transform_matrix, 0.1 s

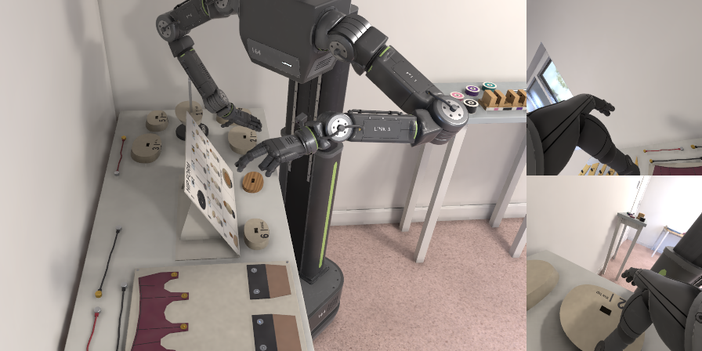R -58 -298 73, -24 -27 -93, -74 67 0, 81, tips 13 -31 89, 18 110 90, 3 110 91, -10 111 88, -26 105 70. L 471 260 442, 50 -35 -79, -81 14 -57, 81, tips 13 10 103, 20 -89 104, 5 -89 105, -8 -33 56, -18 -33 50. Base. Camera 1152 876 1124, -60 -52 -60, -68 74 4
right matrix: -0.625 -0.742 -0.243 -0.058 -0.690 0.670 -0.274 -0.298 0.366 -0.004 -0.931 0.073; gripper: 0.081; thumb: 0.013 -0.031 0.089; index: 0.018 0.110 0.090; middle: 0.003 0.110 0.091; ring: -0.010 0.111 0.088; little: -0.026 0.105 0.070
left matrix: -0.311 -0.809 0.500 0.471 -0.926 0.141 -0.349 0.260 0.212 -0.571 -0.793 0.442; gripper: 0.081; thumb: 0.013 0.010 0.103; index: 0.020 -0.089 0.104; middle: 0.005 -0.089 0.105; ring: -0.008 -0.033 0.056; little: -0.018 -0.033 0.050
base: 0.000 0.000 0.000

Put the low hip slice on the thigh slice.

right matrix: -0.643 -0.736 -0.210 -0.054 -0.701 0.677 -0.227 -0.293 0.309 0.001 -0.951 0.047; middle: 0.003 0.111 0.091; ring: -0.010 0.110 0.089; little: -0.026 0.106 0.070
left matrix: -0.311 -0.809 0.499 0.471 -0.926 0.140 -0.350 0.260 0.213 -0.571 -0.793 0.442; thumb: 0.013 0.010 0.104; ring: -0.009 -0.033 0.055; little: -0.017 -0.033 0.050
base: 0.000 0.000 0.001
